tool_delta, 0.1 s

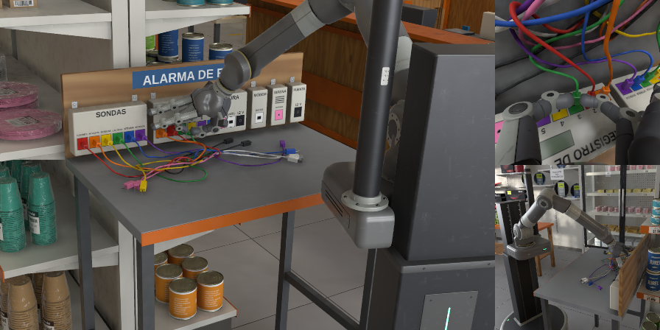R -150 629 1863, -56 80 24, -77 -39 -50, 8, tips 0 -18 157, 30 126 156, 0 13 160, -30 122 159. Camera 687, 2 36 93, 100 -4 0

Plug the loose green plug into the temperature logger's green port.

R494499503500500500492t500521487i500500500m500468475r500504496
